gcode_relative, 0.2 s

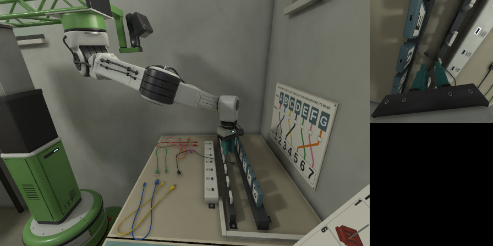R 867 29 94, 1 1 -100, -85 -53 -1, 22. Base. Camera 751 -680 514, -10 93 -36, 99 9 -6

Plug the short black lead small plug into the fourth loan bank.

G91 G1 X1.9 Y0.0 Z0.7 A0.4 B-0.8 C-15.4 S40.4
